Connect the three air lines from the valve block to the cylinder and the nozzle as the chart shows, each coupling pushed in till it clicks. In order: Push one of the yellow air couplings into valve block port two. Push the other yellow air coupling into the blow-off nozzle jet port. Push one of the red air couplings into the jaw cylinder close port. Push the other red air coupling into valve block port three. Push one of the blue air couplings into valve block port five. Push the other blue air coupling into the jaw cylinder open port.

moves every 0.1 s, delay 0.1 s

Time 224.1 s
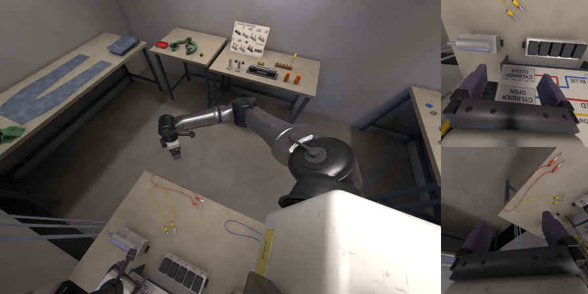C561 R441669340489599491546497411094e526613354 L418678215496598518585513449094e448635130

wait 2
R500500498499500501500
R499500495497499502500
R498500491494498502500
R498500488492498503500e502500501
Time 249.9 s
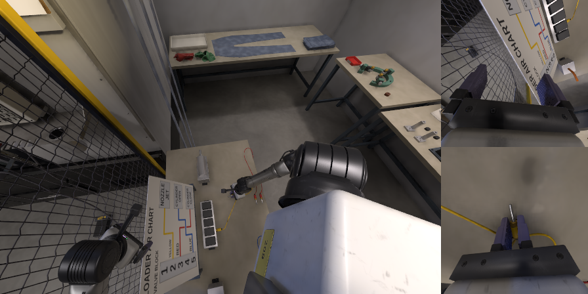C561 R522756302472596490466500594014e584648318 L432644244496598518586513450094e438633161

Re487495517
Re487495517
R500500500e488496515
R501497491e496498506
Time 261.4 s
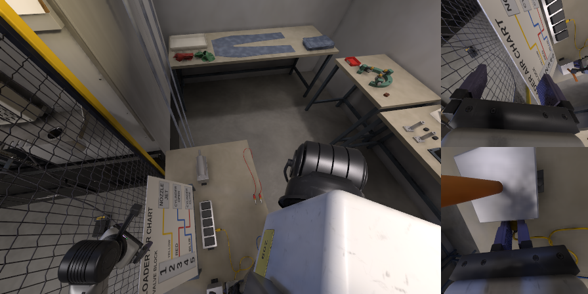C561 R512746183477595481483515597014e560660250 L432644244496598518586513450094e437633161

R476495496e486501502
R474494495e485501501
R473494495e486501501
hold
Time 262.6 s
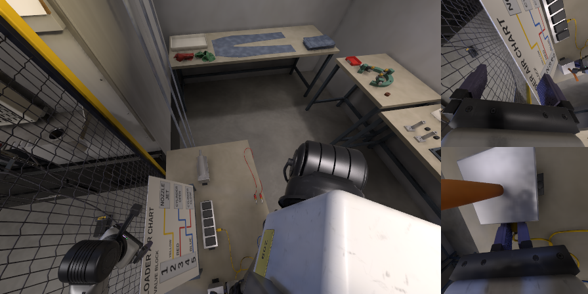C560 R511748183473594480484516597014e560662253 L432645245496598518585513449094e437634163

hold
R501500500
hold
hold
hold
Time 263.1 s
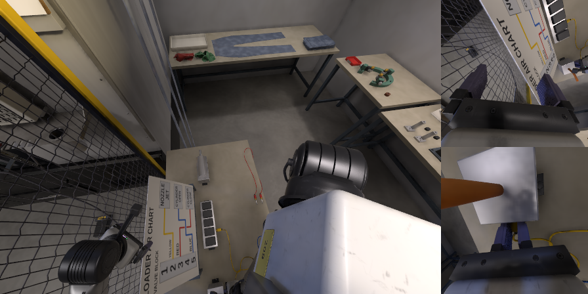C561 R511747183474594480483516597014e559661252 L432644244496598518586513450094e438633161

R501500500500500500515
hold
hold
hold
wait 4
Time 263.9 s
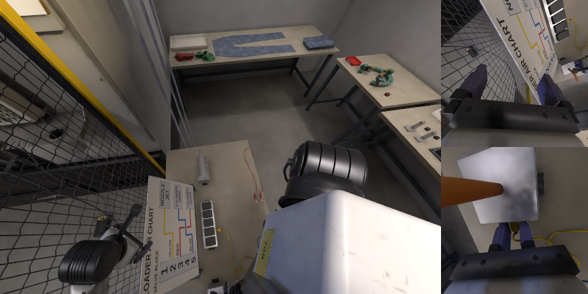C561 R512747183474594480483516597028e559661252 L432644244496598518586513450094e438633161

hold
hold
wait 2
R507490502500499500500
R515480505500498500500
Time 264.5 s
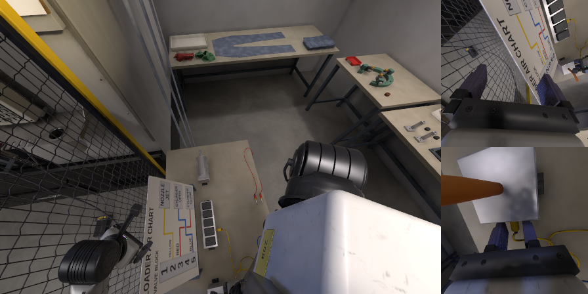C561 R512745183474594480482516597029e561661254 L432644244496598518586513450094e438633161

R521476516501494500500
R521478528501489501500
R520486542501485502500e516503554
R520495550502482502500e509501561
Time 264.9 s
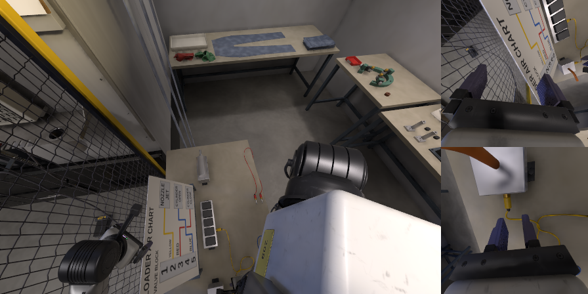C561 R521736194476594477469515594029e570662270 L432644244496598518586513450094e438633161

R518500553502481501500e504498562
R518500553501481501500e502494561
R517500554501481501500e500490560
R517500554501481502500e498487558
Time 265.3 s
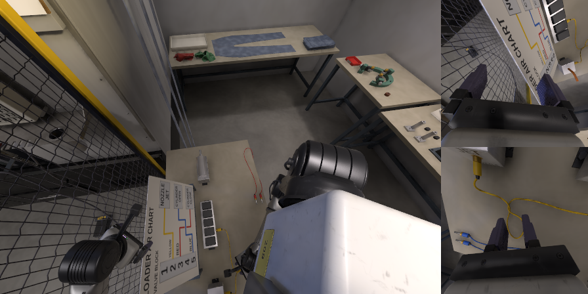C561 R529736216481594473444512582029e571660296 L432644244496598518586513450094e438633161

R517500553502481502500e496484556
R518500553502481501500
R518500552501482501500
R518500553501482501500
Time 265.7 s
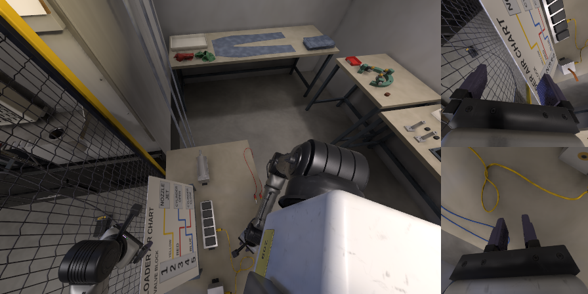C561 R536735239486595471423509563029e569652318 L432644244496598518586513450094e438633161

R518499553501481501500
R518499553501481502500
R518500553501481502500e492472539
R518500553502482501500e491471535
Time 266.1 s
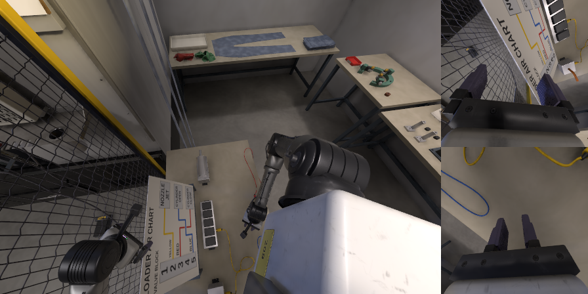C561 R544735261492595469408506540029e567640336 L432644244496598518586513450094e438633161

R517501553502482501500e491472531
R518503552501481501500
R518508551501481501500
R516513550501481502500
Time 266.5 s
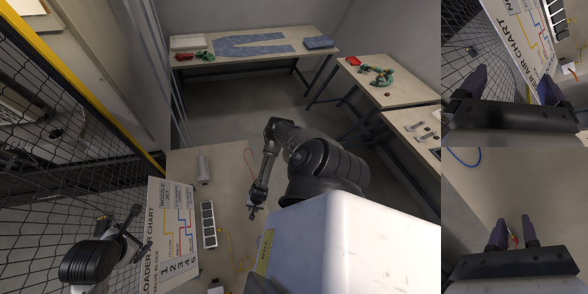C561 R551737284499595470401503513029e563629348 L432644244496598518586513450094e438633161

R516518547501481502500
R514521542500483501500
R510519532500487501500
R506513521500491501500
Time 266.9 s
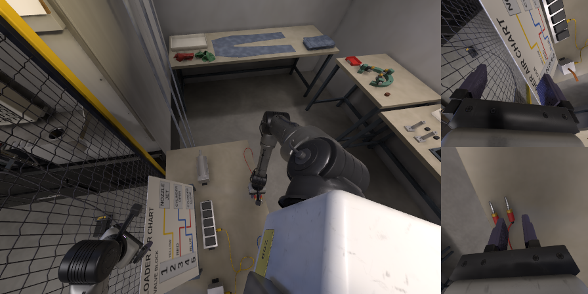C561 R556745302504596471401500489029e558627350 L432644244495598518586513450094e438633161

R505507510
hold
hold
R500500500
R500501500500499500500
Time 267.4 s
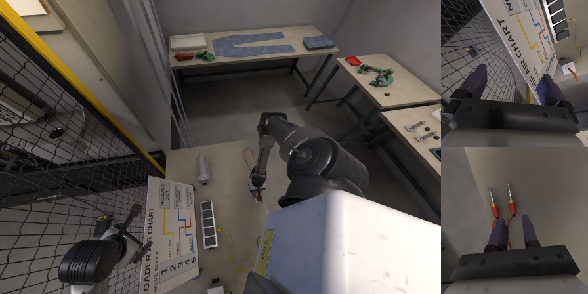C561 R557746304504595471401500485029e557627350 L432644244496598518586513450094e438633161

hold
R500500500
hold
R500501499
R501506494501501500500
